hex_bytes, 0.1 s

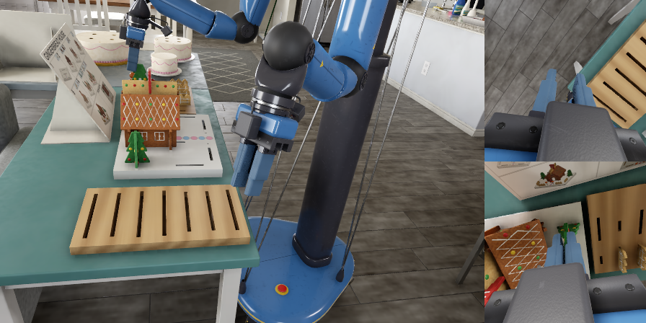R -310 345 1126, -17 98 -3, -18 0 98, 7. L 38 332 500, -19 94 -28, -63 10 77, 26. Base. Camera 549, 5 50 86, 100 -9 0

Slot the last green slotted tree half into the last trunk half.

7FD7FC820800800800EA7800800800800800800B95800800800
